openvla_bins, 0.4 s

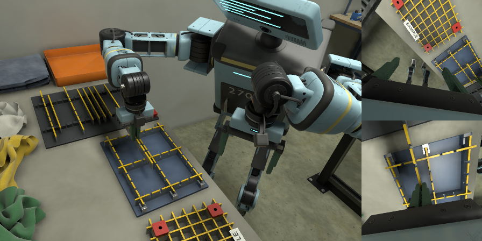R -158 54 965, -11 78 61, 86 -24 46, 3. L 157 93 683, -10 79 61, -90 -33 28, 110. Base. Camera 730, 10 -79 -61

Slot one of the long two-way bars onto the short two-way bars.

158 167 88 128 128 128 1 128 128 128 128 128 128 255 128 128 128
